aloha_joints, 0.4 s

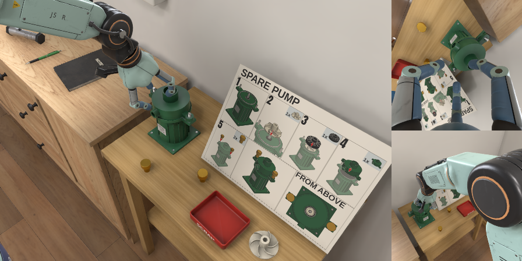R joints -12 16 102 -4 33 -10, 534 112 1009, 34 6 -94, 85 40 33, 54, tips 0 -35 147, 30 17 147, -31 17 146. Torso joints 257. Camera 274 -511 1625, 34 56 -75, 84 -54 -2
[-0.209, 0.284, 1.786, -0.067, 0.574, -0.178, 0.38, 0.000, -0.035, 0.147, 0.030, 0.017, 0.147, -0.031, 0.017, 0.146, 0.257]

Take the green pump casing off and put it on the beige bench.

[-0.239, 0.603, 1.203, -0.042, 1.096, -0.232, 0.40, 0.000, -0.037, 0.147, 0.032, 0.018, 0.147, -0.032, 0.018, 0.146, 0.257]
